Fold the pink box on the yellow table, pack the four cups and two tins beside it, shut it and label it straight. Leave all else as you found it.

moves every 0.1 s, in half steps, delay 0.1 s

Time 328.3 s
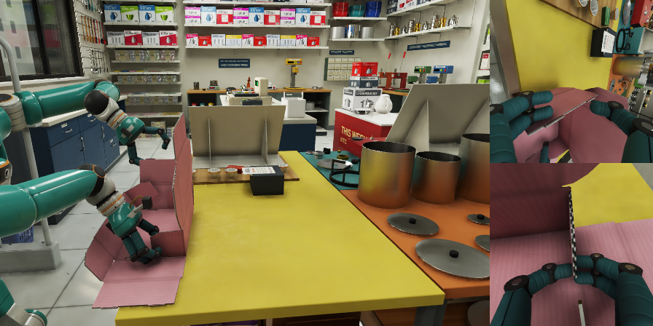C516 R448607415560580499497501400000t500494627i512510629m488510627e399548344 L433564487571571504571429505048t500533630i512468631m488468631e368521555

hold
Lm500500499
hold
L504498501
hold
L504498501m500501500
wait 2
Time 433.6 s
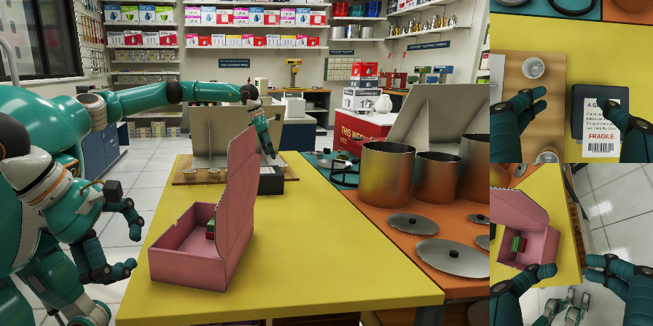C516 R457568355547582532496538408036t500473629i512526630m488526631e360529310 L526576545537593496504494400075t500547646i512455646m488455646e431522562

L535504557506522492500
L527502541504516494500
L524502538503514497500
L525502540502514495500
L520502531503512497500
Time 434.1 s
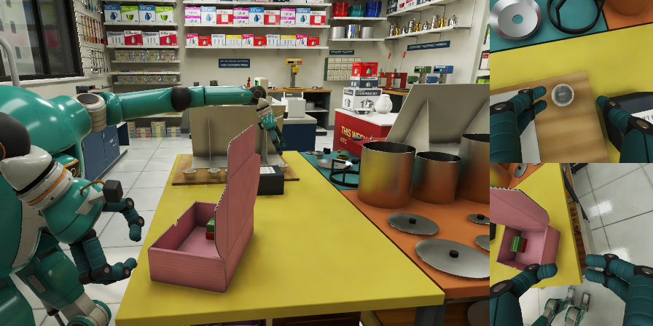C516 R457568355547582532496538408036t500473629i512526630m488526631e360529310 L537577562542590491482499402075t500547646i512455646m488455646e439528555

L510502516
L503500503
hold
hold
L497532499t500499500i500501500m500501500
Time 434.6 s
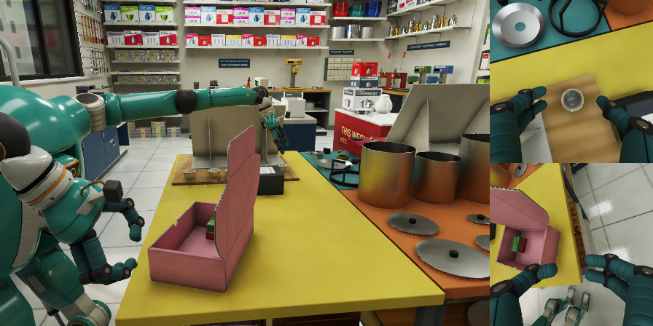C516 R457568355547582532496538408036t500473629i512526630m488526631e360529310 L539577567543590490477500403075t500547646i512455646m488455646e444529547

L497562499t500495500i500504500m500504500
L498566501499500498500t500497500
L499556498t500496500
L498548501t500490499i500508500m500508500
L500540500t500497500i500502500m500502500
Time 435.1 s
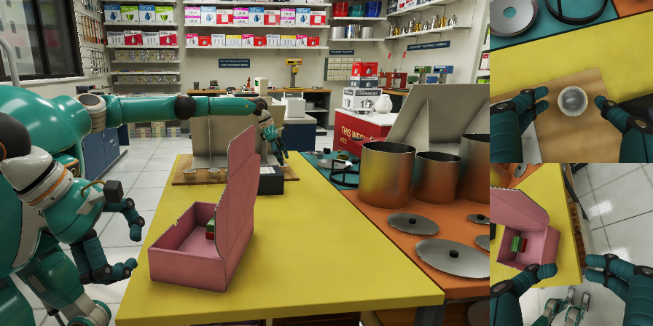C516 R457568355547582532496538408036t500473629i512526630m488526631e360529310 L539591566543590490477500403068t500544646i512458646m488458646e442535551

L500524500t500501500i500499500m500499500
Li500497500m500497500
L500500500
hold
Lt500496500i500504500m500504500
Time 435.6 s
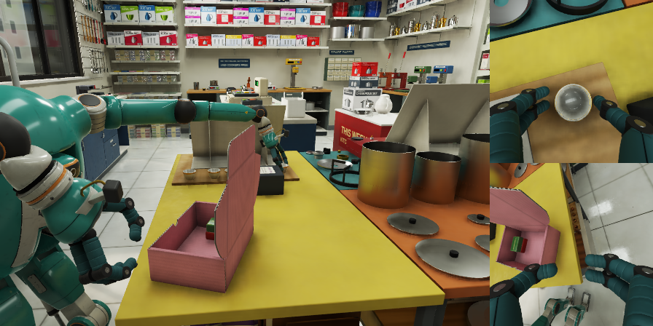C516 R457568355547582532496538408036t500473629i512526630m488526631e360529310 L539596566543590490477500403066t500542645i512459647m488459646e442538550

Lt500495500i500505500m500505500
Lt500495500i500505500m500505500
Lt500495500i500505500m500505500
Lt500495500i500505500m500505500
Lt500495500i500505500m500505500
Lt500495500i500505500m500505500
